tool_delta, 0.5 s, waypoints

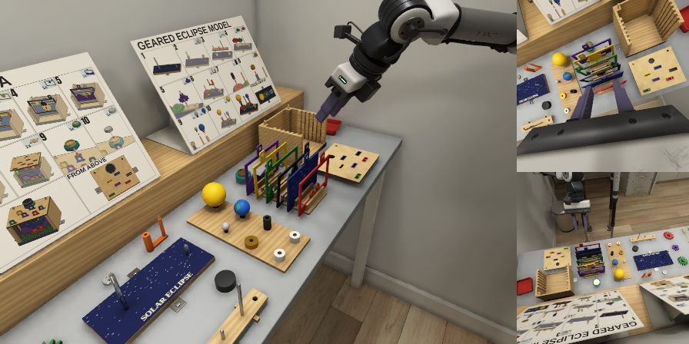R 134 272 630, -41 85 33, 69 5 72, 36. Base. Camera 1260, -2 55 83, 100 4 0

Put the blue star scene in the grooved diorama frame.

R493499591505515483500
